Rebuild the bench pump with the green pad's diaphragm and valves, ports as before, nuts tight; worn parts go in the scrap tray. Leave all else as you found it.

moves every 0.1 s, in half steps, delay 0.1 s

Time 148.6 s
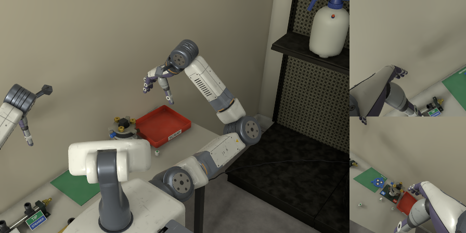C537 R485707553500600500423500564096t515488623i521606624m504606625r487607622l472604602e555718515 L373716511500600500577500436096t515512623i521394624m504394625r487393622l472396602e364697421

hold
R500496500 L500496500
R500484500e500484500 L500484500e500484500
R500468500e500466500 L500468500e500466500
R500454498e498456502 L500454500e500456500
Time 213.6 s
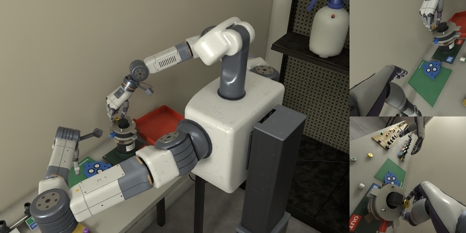C537 R441761592489598514422500438017t515525624i515571626m506543574r490540566l478539559e540689621 L408757522500600500543500410096t515512623i521394624m504394625r487393622l472396602e426702417

R496502477i501492499
R461500475i501492499
R452500493e458502481
R462500514i500499500
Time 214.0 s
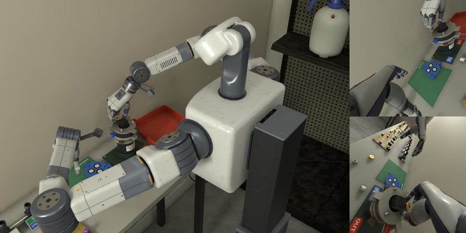C537 R440761588489598514422500438015t515525624i515568625m506543574r490540566l478539559e538689620 L409757522500600500543500410096t515512623i521394624m504394625r487393622l472396602e426702417

R465500517i500501500
R470502507t498509499
R512500524t500510499
R556498542t501508499
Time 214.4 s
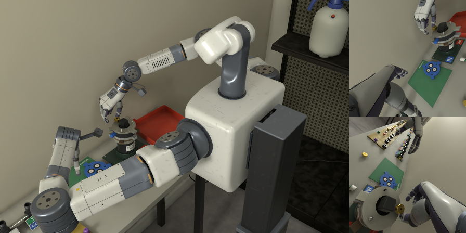C537 R433761591489598514422500438019t514521625i515568625m506543574r490540566l478539559e532691617 L408757522500600500543500410096t515512623i521394624m504394625r487393622l472396602e426701417

R554498520t500503500
R530500485t500499500e514486507
R521502469t500497500
R524502469i501491499
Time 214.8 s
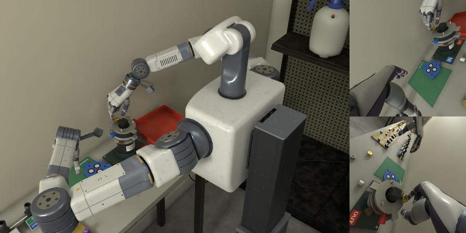C537 R441761595488598514421499438017t515528624i514576626m506543574r490540566l478539559e541690621 L408757522500600500543500410096t515512623i521394624m504394625r487393622l472396602e426701417

R498502470i501489499
R465498474i501490498
R454500495i500496499
R460502515i500501500
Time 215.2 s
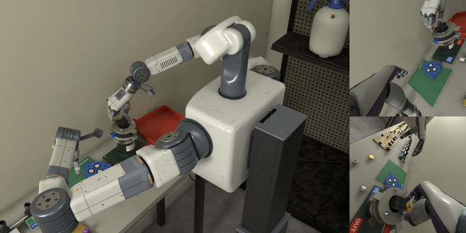C537 R440760588489598514422500438014t515526624i515567625m506543574r490540566l478539559e538689620 L409757522500600500543500410096t515512623i521394624m504394625r487393622l472396602e426701417

R462500514t498504500i500503501
R467500504t499508500
R514500522t501508499e515498508
R557498543t501507499e559490529
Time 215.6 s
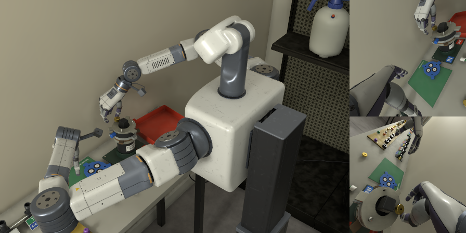C537 R433761591489598514422500438019t513522625i516568625m506543574r490540566l478539559e532692617 L408757522500600500543500410096t515512623i521394624m504394625r487393622l472396602e426701417

R553498523t501503500
R530500485t500499500
R521502466
R524500467t500498500i501491499
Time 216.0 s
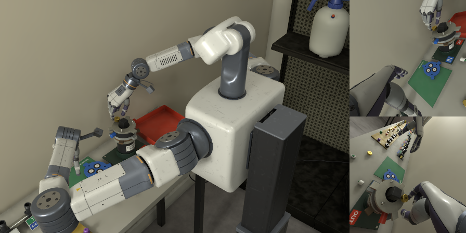C537 R441761595488598514421499438017t515528624i514576626m506543574r490540566l478539559e541690621 L408757522500600500543500410096t515512623i521394624m504394625r487393622l472396602e426701417

R498500470i501489498
R464500476i501490498
R454502495i500496499
R463502515i500501500e474506488
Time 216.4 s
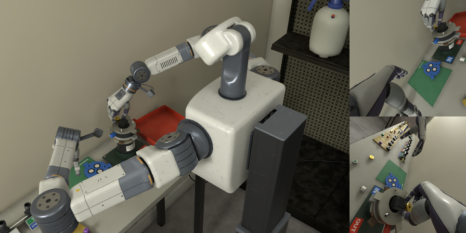C537 R440760588489598514422500438014t515526624i515566625m506543574r490540566l478539559e538689620 L409757522500600500543500410096t515512623i521394624m504394625r487393622l472396602e426701417

R477500517i500503501
R491498505t498507499
R513498500t500508499
R527498501t501508499i499500500
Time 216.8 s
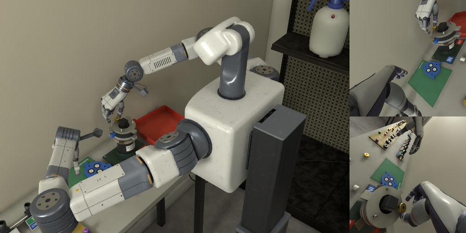C537 R436761591489598514422500438020t514521625i516568625m506543574r490540566l478539559e535690618 L408757522500600500543500410096t515512623i521394624m504394625r487393622l472396602e426702417

R521498500t502507499
R510500499
Rt501499500
hold
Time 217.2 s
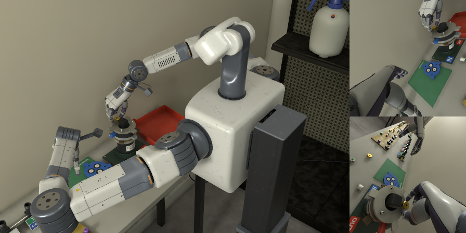C537 R440760591489598514422500438013t514528624i515568625m506543574r490540566l478539559e538689620 L408757522500600500543500410096t515512623i521394624m504394625r487393622l472396602e426702417

R500500503t501497500
R508500509t500498500
R516500513
R525500502
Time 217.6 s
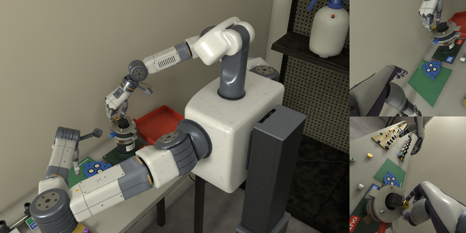C537 R440761592489598514422500438015t515526624i515569625m506543574r490540566l478539559e539690620 L408757522500600500543500410096t515512623i521394624m504394625r487393622l472396602e426702417

R528502490
R498502479i501493499
R461500475i501492499e459496482
R452500493
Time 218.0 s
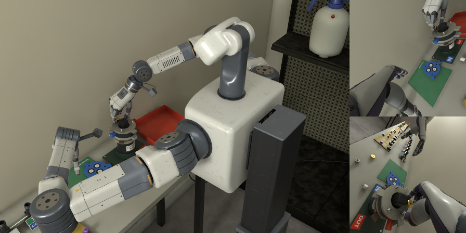C537 R443761590489598514422500438017t515525624i515571626m506543574r490540566l478539559e541689621 L408757522500600500543500410096t515512623i521394624m504394625r487393622l472396602e426702417

R462500514i500499500
R463498515i500501500
R468500506t498509499
R512500524t500510499
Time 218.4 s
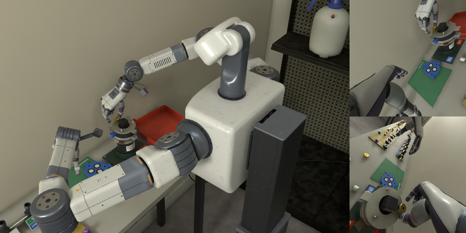C537 R435761591489598514422500438022t514519625i515567625m506543574r490540566l479539559e533691618 L408757522500600500543500410096t515512623i521394624m504394625r487393622l472396602e426702417

R556500542t501508499e564496529
R555498522t501503500e548490522
R530498485t500498500e521488509
R521502469e510486505
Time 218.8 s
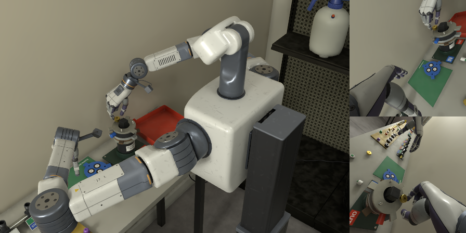C537 R440760596489598514422500438014t515528624i515571626m506543574r490540566l479539559e540690621 L408757522500600500543500410096t515512623i521394624m504394625r487393622l472396602e426701417

R524502469i501492499
R498500470i501489499
R465498474i501490499
R454500495i501496499
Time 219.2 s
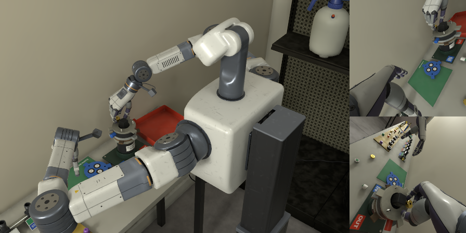C537 R443760589489598514422500438016t514526624i515570626m506543574r490540566l479539559e540688621 L408757521500600500543500410096t515512623i521394624m504394625r487393622l472396602e426702417

R460502515i500501500
R460500515t498504500
R468500506t499508500
R512500524t501508499i499501500e518498509
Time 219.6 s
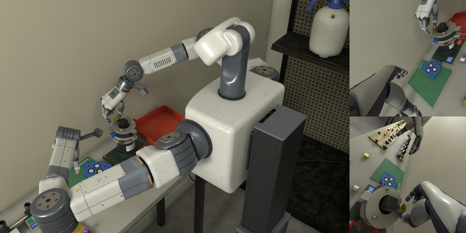C537 R434760591489598514422500438021t514520625i516567625m506543574r490540566l478539559e534691618 L408757522500600500543500410096t515512623i521394624m504394625r487393622l472396602e426702417

R559500542t501506499e561494529
R555498522t501502500e555492524
R527500485t501499500e516490507
R520502468
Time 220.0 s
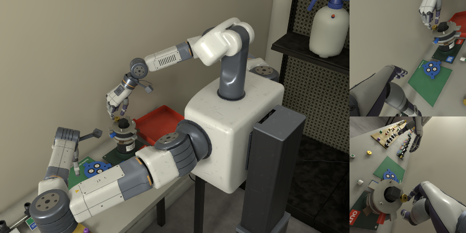C537 R441760596488598514421500438015t515528624i514571626m506543574r490540566l479539559e541691621 L408757522500600500543500410096t515512623i521394624m504394625r487393622l472396602e426702417

R524500467t500498500i502492499
R498500470i502490499
R465498474i502490499
R454502495i500496499
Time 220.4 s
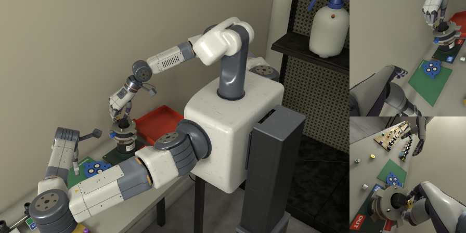C537 R443760589489598514422500438016t515526624i515570625m506543574r490540566l478539559e541689621 L408757521500600500543500410096t515512623i521394624m504394625r487393622l472396602e426701417

R463502515499502498500i499501500
R476500518492512496500
R490498506485522492500t498507499e488496495
R510498502480526488500t500508499i500501500e501490502
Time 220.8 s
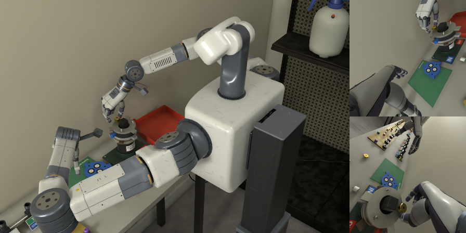C537 R436760591491599512419500441021t515520625i515567625m506543574r490540566l478539559e535691618 L408757522500600500543500410096t515512623i521394624m504394625r487393622l472396602e426701417

R524498503481526490500t501508499
R521500503488518492500t502508499
Rt502505499
Rt501499500
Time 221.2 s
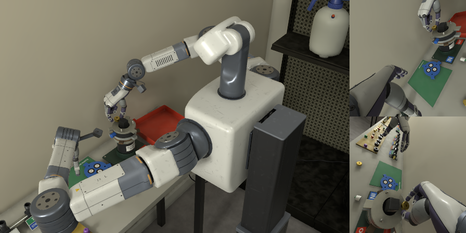C537 R439760591500600501411500455013t514527624i515568625m506543574r490540566l478539559e537689619 L408757522500600500543500410096t515512623i521394624m504394625r487393622l472396602e426701417

Rt501497500
Rt500497501i500496500
hold
Ri500496500
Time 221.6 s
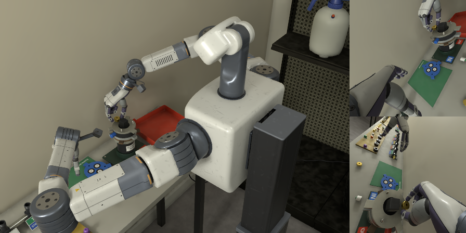C537 R439760591500600500410500456014t515526624i515567625m506543574r490540566l478539559e537689619 L408757522500600500543500410096t515512623i521394624m504394625r487393622l472396602e426701417

Ri500496500
Ri500496500
Rt500505499i500498499
Rt501510498i501493498m500500498r500500498l500501499
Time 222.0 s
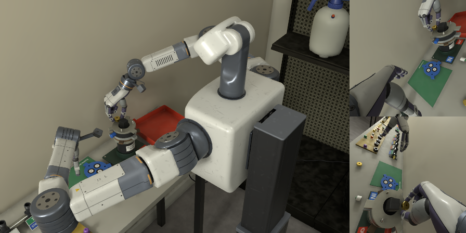C537 R439760591500600500410500456013t515525625i516564626m506543574r490540566l479539559e537689619 L408757522500600500543500410096t515512623i521394624m504394625r487393622l472396602e426701417

Rt501515496i502487496m501500497r500500497l501500497
R501500502500498500500t501516496i502485495l501501497
R500498500500484500500t501516495i502484494m500500497r500500497
R500498500500470500500m500500497r500500497l501500498
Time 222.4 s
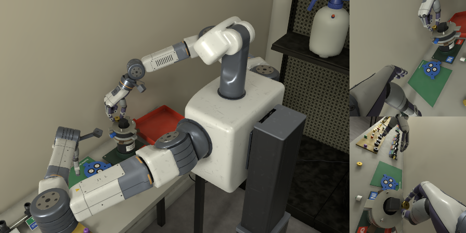C537 R439760591500600500411500455009t515529624i516563625m507543571r490540563l479539557e537689619 L408757522500600500543500410096t515512623i521394624m504394625r487393622l472396602e426701417

R500498500500464500500m500500497l500500498
R500498500500462500500m500500497r500500497l500500498
R500496500498462501500
R500496500498466501500i503484495m500500497r500501497l500501498
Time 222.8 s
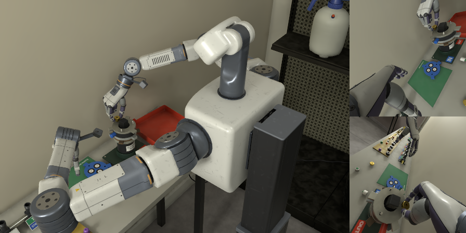C537 R439760591500600500424500435008t515530624i515563625m507543568r490540560l479540554e535695618 L408757522500600500543500410096t515512623i521394624m504394625r487393622l472396602e426701417

R502498499500478500500
Rm500500497l500501498
Rt502515496m500501498r499501498
hold
